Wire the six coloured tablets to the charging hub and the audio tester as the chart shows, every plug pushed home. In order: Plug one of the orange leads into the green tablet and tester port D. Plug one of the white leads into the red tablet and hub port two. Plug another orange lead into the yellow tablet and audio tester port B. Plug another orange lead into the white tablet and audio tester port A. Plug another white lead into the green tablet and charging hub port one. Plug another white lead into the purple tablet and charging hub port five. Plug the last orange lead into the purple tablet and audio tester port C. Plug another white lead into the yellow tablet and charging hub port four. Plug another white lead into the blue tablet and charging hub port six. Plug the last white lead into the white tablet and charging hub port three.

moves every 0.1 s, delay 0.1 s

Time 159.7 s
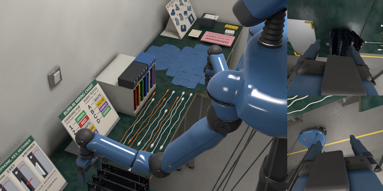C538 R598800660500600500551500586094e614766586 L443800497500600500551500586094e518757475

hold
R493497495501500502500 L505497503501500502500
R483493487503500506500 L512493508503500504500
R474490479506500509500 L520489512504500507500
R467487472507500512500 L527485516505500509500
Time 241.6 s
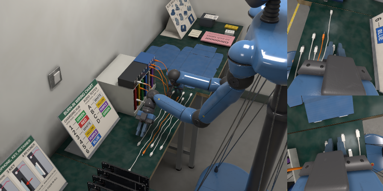C538 R558842705523584550591500458017e622795657 L494833590467565431410500543017e574790578

R487498502511501494500 L499517498500501500500
R487499502511500495500 L499516499
R488500502511500495500 L500514500
R491502501509501496500 L501512500
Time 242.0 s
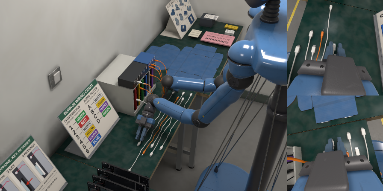C538 R552842706530572563590500457017e614792656 L494840589466564431410500544017e574790578

R495506500505500498500 L500509500
R499510500 L500506500
R500507500500500500500
R500502500 L501501500
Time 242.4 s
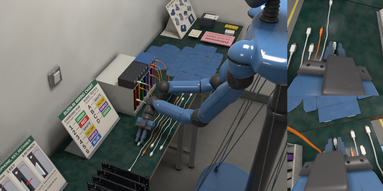C538 R550844706533565569590500457017e608789656 L494845589466564431410500544017e573789579

hold
R500500500500500500483 L500501500500501500483
hold
hold
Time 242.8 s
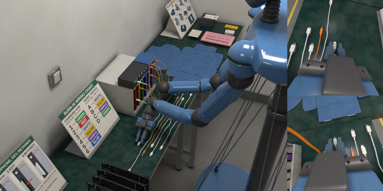C538 R550845706533565569590500457017e608789656 L494845589466564431411500545017e573789579

hold
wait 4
R499501501
hold
hold
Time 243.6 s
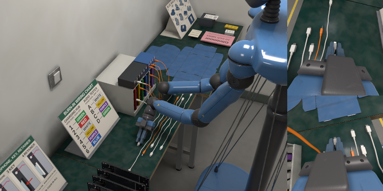C538 R550845706533565569590500457011e608789656 L494845589465564432411500545012e573789579

R500496499496500502500 L502490500
R501491496492500504500 L505479501500502500500
R504486494490498505500 L508471504500506500500
R507482492490496505500 L510466506500510500500
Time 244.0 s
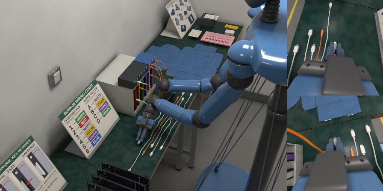C538 R550843705531570565590500457011e610790656 L495840590465565432411500546012e575791577

R510479489494491502500 L511465508499513500500
R511478487499485500500 L511467510499515500500
R510480486501483500500 L511471512500515500500
R509481486502483499500 L511474514500515500500
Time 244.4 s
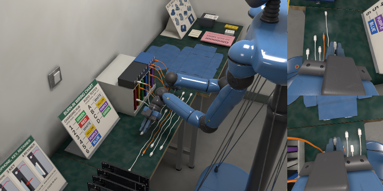C538 R554834701519577561596500471011e622795654 L500826593452565441422500563012e584794572

R507483485503482499500 L512476516499515501500
R504485485503482500500 L512478516499514501500
R502488485502483500500 L512479517500514500500
R499491484502483500500 L512480518500515500500
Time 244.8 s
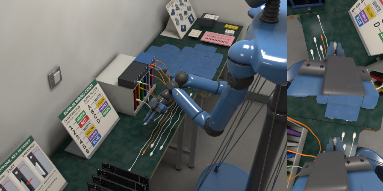C538 R557826694501575566600501498011e634798652 L505815600439564453438500579012e590796568

R497493483502482500500 L511481519500515500500
R495494483502482500500 L510482519500515500500
R493495483502483501500 L509483519500515500500
R492496483502483501500 L508484519500515500500
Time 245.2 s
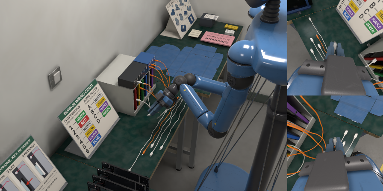C538 R555823687483573566597500525011e643798651 L510806609430564468458500591012e594797566

R492498483502482501500 L506485519500515500500
R491499482502482501500 L505486520500515500500
R491499482502483501500 L504487519500515500500
R490498482502483502500 L503488520500515500500
